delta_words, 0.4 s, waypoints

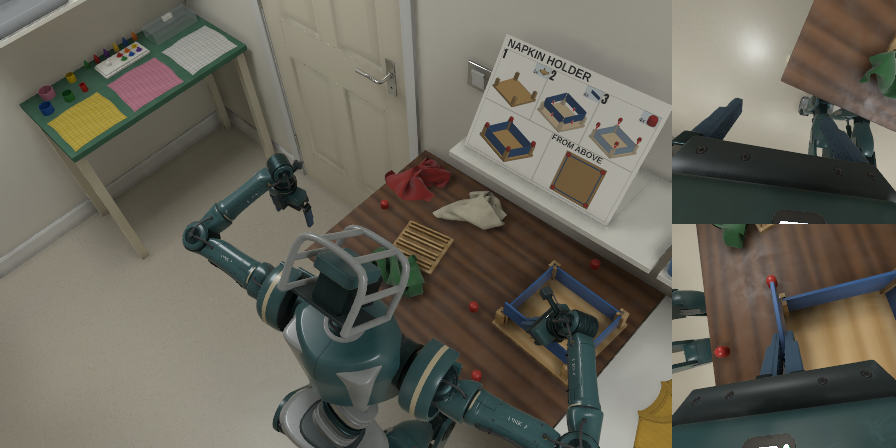R 295 1488 784, -39 79 48, 78 0 63, 5. L -328 1411 1158, -1 100 0, 81 1 -59, 110. Base. Camera 2369, -11 78 61, 99 14 0

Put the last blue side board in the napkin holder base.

R down 10 ccw 1 close 5 L right 0 tipaway 0 B500500500
